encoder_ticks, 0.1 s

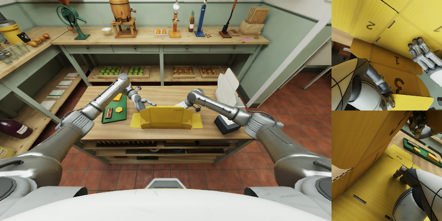R joints 44 36 -56 89 85 -63 -43, 580 -89 795, -11 -1 -99, -2 100 -1, 104, tips 6 -40 114, 25 143 112, 2 147 110, -12 143 108. L joints 44 31 -34 70 124 -105 125, 554 70 963, -36 -89 27, 60 0 80, 0, tips 17 -41 134, 24 -55 136, 7 -54 134, -11 -53 130. Torso joints 785. Base. Head 0 52. Camera 127 0 1476, 61 0 -79, 0 -100 0
2548,2455,1414,3059,3017,1330,1553,104,6,-40,114,25,143,112,2,147,110,-12,143,108,2549,2403,1662,2850,3456,858,3465,0,17,-41,134,24,-55,136,7,-54,134,-11,-53,130,785,0,0,2048,2049,2641

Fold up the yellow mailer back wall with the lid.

2559,2440,1390,3037,2996,1314,1581,104,6,-37,115,25,143,112,-2,133,119,-11,143,108,2558,2415,1640,2854,3465,872,3450,0,18,-73,119,22,-42,130,5,-45,129,-11,-49,128,784,0,0,2048,2048,2639
